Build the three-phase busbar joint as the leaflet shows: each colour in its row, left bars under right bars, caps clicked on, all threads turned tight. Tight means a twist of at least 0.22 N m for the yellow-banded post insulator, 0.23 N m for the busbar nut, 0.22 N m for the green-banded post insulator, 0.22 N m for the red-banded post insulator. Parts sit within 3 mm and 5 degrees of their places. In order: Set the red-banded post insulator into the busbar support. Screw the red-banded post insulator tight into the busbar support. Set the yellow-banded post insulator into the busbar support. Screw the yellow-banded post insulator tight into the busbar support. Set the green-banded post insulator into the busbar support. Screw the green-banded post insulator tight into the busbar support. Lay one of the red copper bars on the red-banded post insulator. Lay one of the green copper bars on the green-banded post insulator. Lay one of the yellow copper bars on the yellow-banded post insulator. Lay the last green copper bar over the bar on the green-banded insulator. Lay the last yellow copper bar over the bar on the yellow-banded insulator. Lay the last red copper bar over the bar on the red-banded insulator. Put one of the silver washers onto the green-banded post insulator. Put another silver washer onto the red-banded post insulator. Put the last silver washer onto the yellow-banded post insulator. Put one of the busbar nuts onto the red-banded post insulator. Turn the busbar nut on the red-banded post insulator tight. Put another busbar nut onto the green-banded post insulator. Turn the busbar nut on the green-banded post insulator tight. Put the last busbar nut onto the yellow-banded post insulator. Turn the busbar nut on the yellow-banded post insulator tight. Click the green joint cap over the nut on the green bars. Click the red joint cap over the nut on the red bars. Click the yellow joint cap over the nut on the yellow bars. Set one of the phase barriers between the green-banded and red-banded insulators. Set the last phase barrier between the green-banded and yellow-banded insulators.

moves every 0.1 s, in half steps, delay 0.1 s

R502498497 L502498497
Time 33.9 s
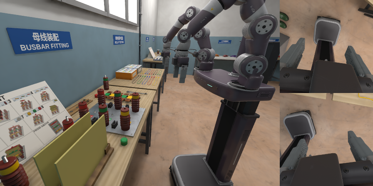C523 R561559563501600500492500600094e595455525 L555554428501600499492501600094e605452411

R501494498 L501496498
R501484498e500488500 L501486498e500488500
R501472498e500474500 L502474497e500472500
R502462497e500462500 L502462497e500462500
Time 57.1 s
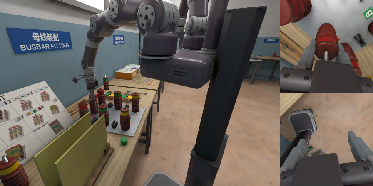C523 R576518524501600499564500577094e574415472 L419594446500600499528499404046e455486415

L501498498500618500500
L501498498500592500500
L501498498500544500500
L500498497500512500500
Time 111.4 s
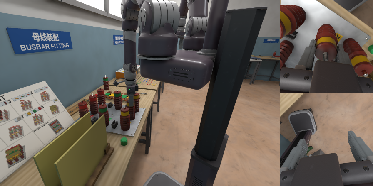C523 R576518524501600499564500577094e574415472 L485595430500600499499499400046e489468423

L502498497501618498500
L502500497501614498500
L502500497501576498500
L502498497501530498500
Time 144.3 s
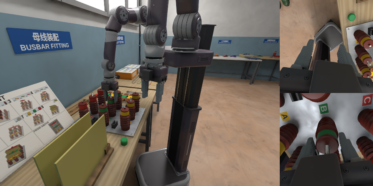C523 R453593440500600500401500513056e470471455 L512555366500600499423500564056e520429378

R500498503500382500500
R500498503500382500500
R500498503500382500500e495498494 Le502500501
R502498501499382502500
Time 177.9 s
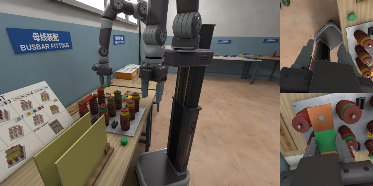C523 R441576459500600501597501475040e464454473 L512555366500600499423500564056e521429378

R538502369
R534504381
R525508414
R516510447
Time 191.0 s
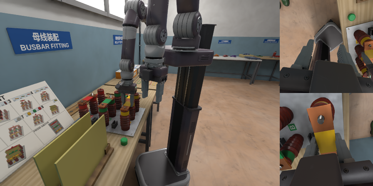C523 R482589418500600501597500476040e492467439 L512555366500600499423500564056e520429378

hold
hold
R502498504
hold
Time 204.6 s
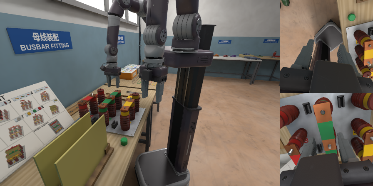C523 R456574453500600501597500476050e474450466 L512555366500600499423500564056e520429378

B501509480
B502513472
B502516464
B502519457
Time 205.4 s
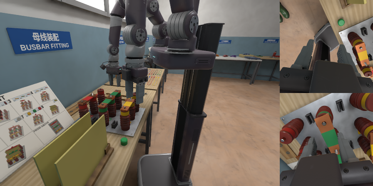C523 R457574460500600501590500457050e477450469 L495555364500600499438500578056e505429373

B504532427
B505534424
B505536421
B505536419
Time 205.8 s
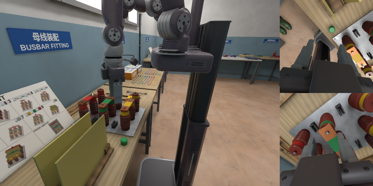C523 R460574467501600500577500436050e481451471 L473555365500600499458500591056e488429372

B506537416
B506537416
B506537417
B505536419
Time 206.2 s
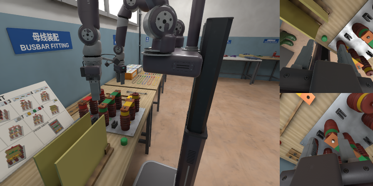C523 R465574474501600500559500419050e486450473 L453555372500600500482500598056e469429375

B505536420
B505535422
B505533426
B504531430
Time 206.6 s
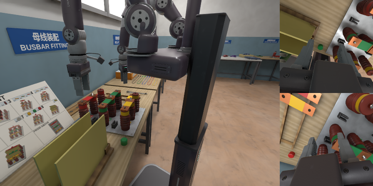C523 R471574479501600500540500408050e492450473 L437555382500600500503500600056e451429382

B504529435
B504526441
B503523447
B502521454
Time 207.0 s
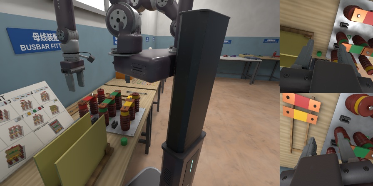C523 R477574483501600500520500402050e496450472 L423555395500600500525500597056e438429391

B502518461
B501514469
B501510477
B501507485
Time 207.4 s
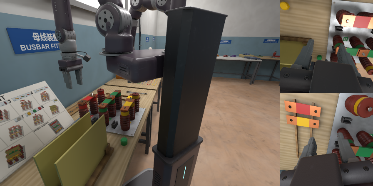C523 R481574484501600500509500400050e499450471 L417555402500600500536500593056e432429398

hold
hold
hold
hold
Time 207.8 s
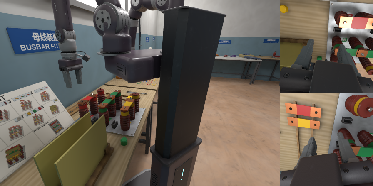C523 R481574484501600500507500400050e499450471 L417555404500600500537500593056e430429399

hold
hold
hold
hold
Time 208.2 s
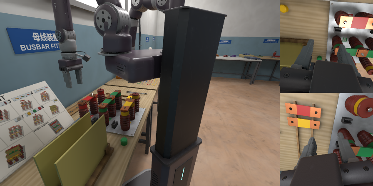C523 R481574484501600500507500400050e499450471 L417555404500600500537500593056e430429399

hold
R501516513500494500500
R497536528500480500500
R496558544500450500500
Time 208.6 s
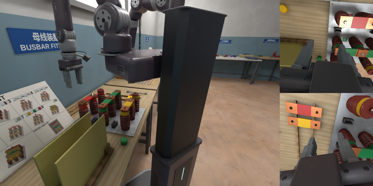C523 R481575485501600500509500400050e499452472 L417555404499600500537500593056e430429399

R493572554502420501497
R493582561500400503500
R492584566500392503500
R492582563503396502500
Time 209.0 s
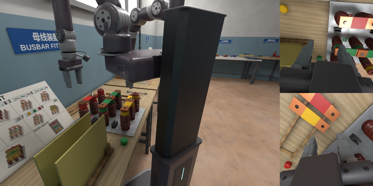C523 R479590496501600499558499418047e497468480 L416555404500600500537500593056e430429399

R493576557503408502500
R494560545502438501500
R497542532502468501500
R499522519
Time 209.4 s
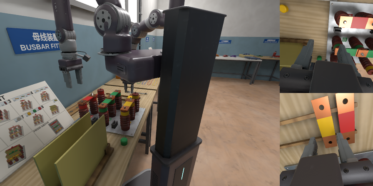C523 R477607509501600499596499472047e498486487 L417555404499600500537500593056e430429399

hold
hold
R502498497502500501500
hold
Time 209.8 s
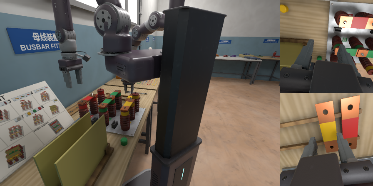C523 R477609511500600500597500474047e499490488 L417555404499600500537500593056e430429399

hold
R504512501
R507530500
R510540500500502500500
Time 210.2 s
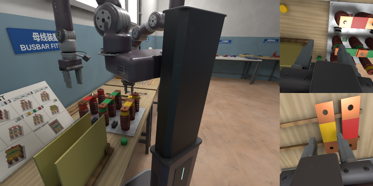C523 R477611511500600500597500475047e499491488 L417555404500600500537500593056e430429399

R507538500
R506534499
R504526498
R503512500
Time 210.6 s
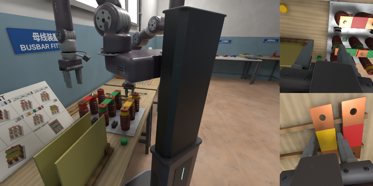C523 R478620511500600500596500474047e500500488 L417555404499600500537500593056e430429399

hold
hold
R501500498500500500488
hold
R503498500
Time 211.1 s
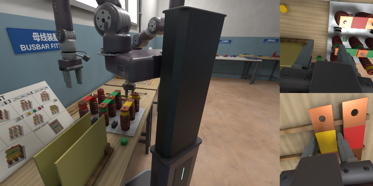C523 R478621511500600500596500474041e500502487 L417555404500600500537500593056e430429399

hold
hold
R501498498502500501493
R501498498502500501504
hold
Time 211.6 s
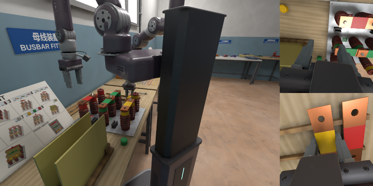C523 R478621511500600501596500474040e500502487 L417555404500600500537500593056e430429399

R503498500
R503498500500500500500
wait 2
R503474500
R501446498
R499410494
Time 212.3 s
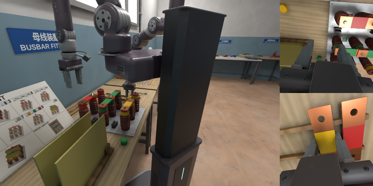C523 R479619511500600501596500474040e500500488 L417555404500600500537500593056e430429399

R504382484
R506368467
R510370448498498499500
R515386422
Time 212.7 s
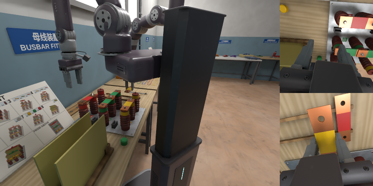C523 R479600508499600501596501474040e499476486 L417555404500600500537500593056e430429399

R518408400
R519438381
R522464368498498499500
R523484362
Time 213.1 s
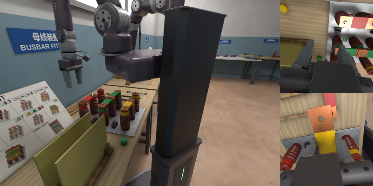C523 R482578487500600501597501474040e499454473 L417555404500600500537500593056e430429399

R525496363497498500500e467486419 Le501500498
R524502367
R525506380
R519510412
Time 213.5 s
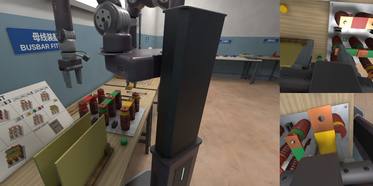C523 R486576458499600500597501476040e493450455 L416555404499600500537500593056e430429399

R511510447
R506506475
R506502492
hold
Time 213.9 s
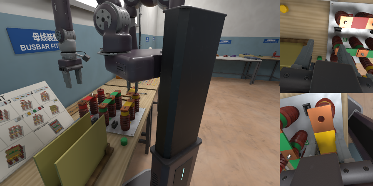C523 R488579445500600500597500476040e490452444 L417555404500600500537500593056e430429399

hold
R504508498
R505518496501500498500
R507520497
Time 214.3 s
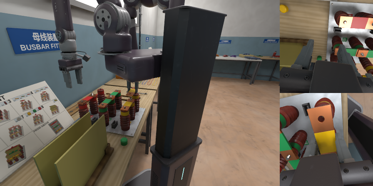C523 R488580445500600500597500476040e490453444 L417555404500600500537500593056e430429399

R506518499
R504518501
R504518501
R503516500
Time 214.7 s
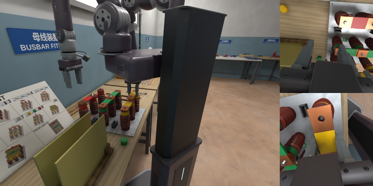C523 R489585444501600500597499476040e488458444 L416555404500600500537500593056e430429399

R503514500
R503506500
hold
hold
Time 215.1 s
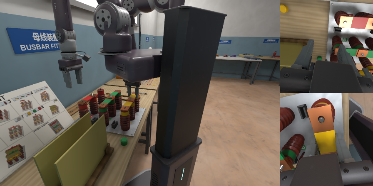C523 R489588444501600500597500476040e487461444 L417555404500600500537500593056e430429399

R503500500500500500510
hold
hold
hold
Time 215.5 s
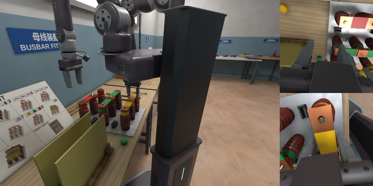C523 R489588444501600500597499476050e487462444 L417555404500600500537500593056e430429399

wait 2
R504480501
R503462507
R502454531
R503458561
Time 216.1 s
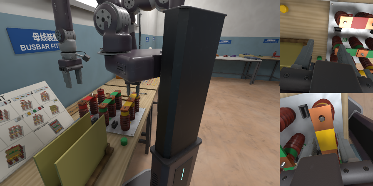C523 R489584445501600500597499476050e488458445 L416555404500600500537500593056e430429399

R505468595
R506478618
R506490615
R505498600
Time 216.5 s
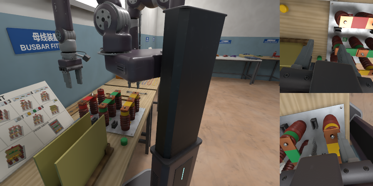C523 R489577464500600500597500476050e495451461 L417555404500600500537500593056e430429399

R504502587503502500497
R505506565
R504508550502500501500
R502510541
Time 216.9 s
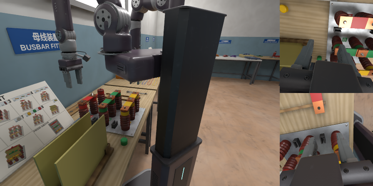C523 R490577481501600500597499475047e500452474 L417555404500600500537500593056e430429399

R501512540
R502512538
R504510540
R504534550
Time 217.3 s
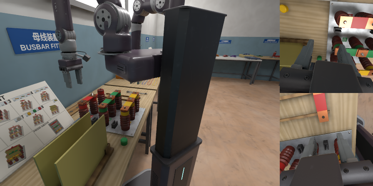C523 R490580490500600500597500475047e502455480 L417555404499600500537500593056e430429399

R504568567
R503596564500502500500
R504608545
R502596524
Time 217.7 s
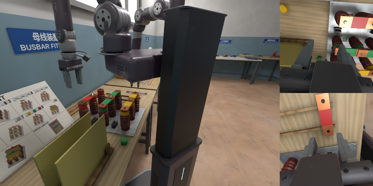C523 R490593503501600499597499475047e503470488 L417555404499600500537500593056e430429399

R503570507e486566522
R503538500503500502500e476530530
R504514495e484510518
Re494502505
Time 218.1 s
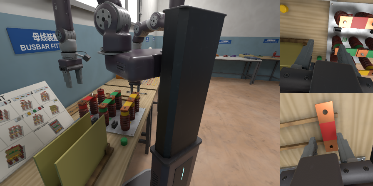C523 R490609507500600500597500475047e501484494 L417555404499600500537500593056e430429399

hold
hold
R503502500
R506516499
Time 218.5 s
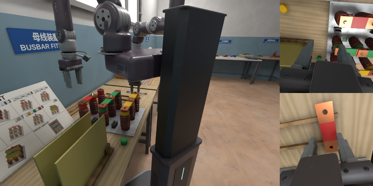C523 R490609507500600500597500475047e501484494 L417555404500600500537500593056e430429399

R510532500
R512540501
R510542500
R507536500
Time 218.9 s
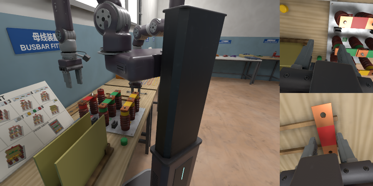C523 R492616507500600500597500475047e501490495 L417555404499600500537500593056e430429399

R503526500
R501514498
hold
hold
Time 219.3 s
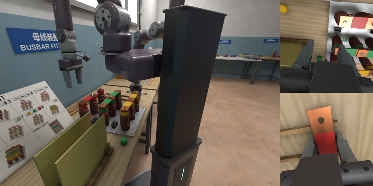C523 R492622507500600500597500474047e502497494 L417555404499600500537500593056e430429399

R503498500500500500488
R503498500
hold
hold
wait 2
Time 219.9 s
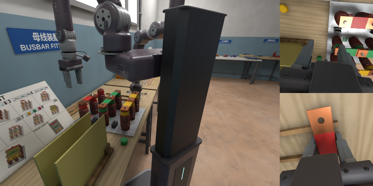C523 R492622507500600500597500475039e502497494 L417555404499600500537500593056e430429399

hold
R501498498500500500493
R501498498500500500504
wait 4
R501476498
R501446498
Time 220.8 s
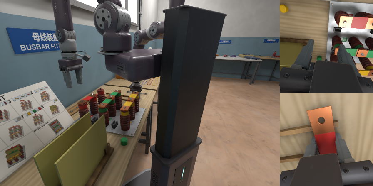C523 R492622507500600500597500474040e502497494 L417555404499600500537500593056e430429399

R492410497
R485382489
R471372479
R453376466
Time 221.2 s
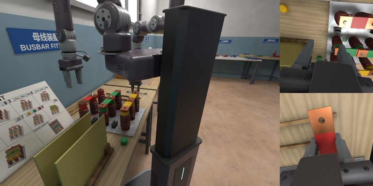C523 R491605506500600501597501475040e500479494 L417555404500600500537500593056e430429399

R431392452
R413412440
R400438430
R392460424499498502500
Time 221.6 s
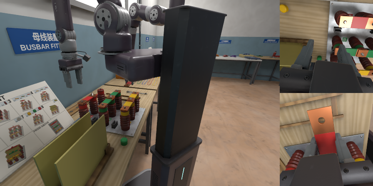C523 R477582497500600501597500474040e494459481 L417555404499600500537500593056e430429399

R385478420
R385490420
R385496420
R387498421499498502500
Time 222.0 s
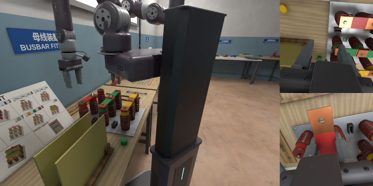C523 R453577480501600501597500475040e484459465 L416555404500600500537500593056e430429399

R389500422
R401502429498498503500
R425506446
R453506466
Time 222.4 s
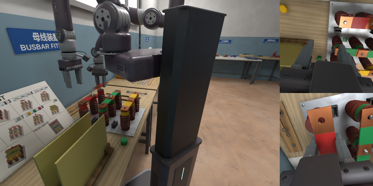C523 R430578465501600501597499476040e476470452 L416555404500600500537500593056e430429399

R480502483
R496498495
R501496498
hold
